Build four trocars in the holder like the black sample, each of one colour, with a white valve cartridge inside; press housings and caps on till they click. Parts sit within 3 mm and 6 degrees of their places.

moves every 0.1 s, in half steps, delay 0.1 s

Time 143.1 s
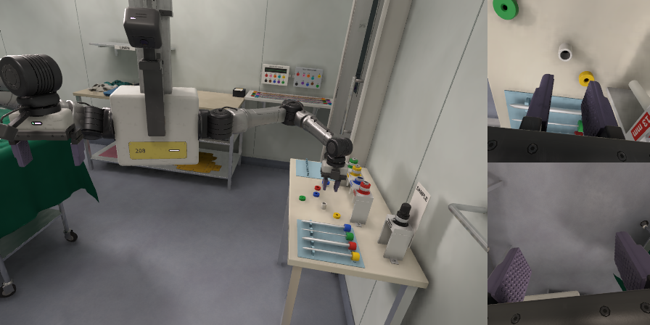C526 R397572390500600500402500482094e325539426 L594642498501600501598500482033e558583569

L498548502
L500534500
L500518500
hold
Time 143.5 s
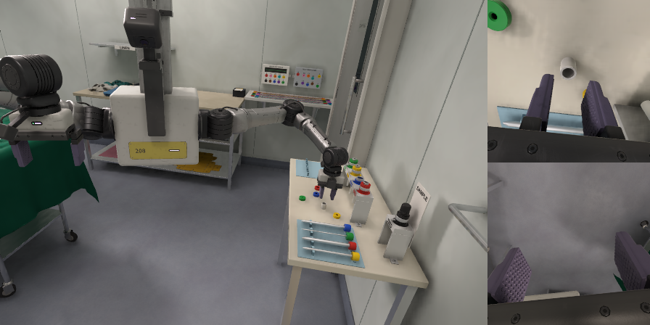C526 R397572390500600500402500482094e325539426 L594651499500600500599500483033e559583569

hold
hold
L500520500498498500500
L500540500
L500546502
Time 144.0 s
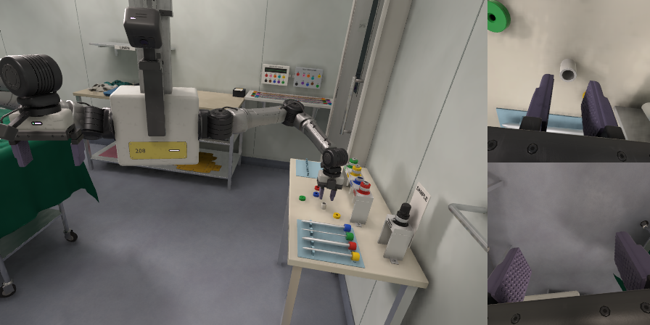C526 R397572390500600500402500482094e325539426 L594653499500600500599500483033e559583569

L500536502
L500520500e502508498
hold
L500500500
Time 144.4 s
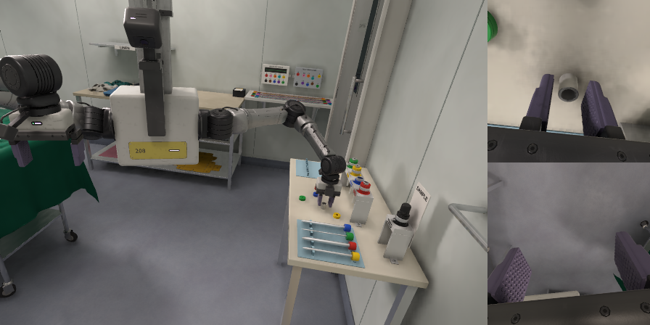C526 R397572390500600500402500482094e325539426 L594660499500600500599500484033e560584567

hold
L500500500500500500466
hold
hold
hold
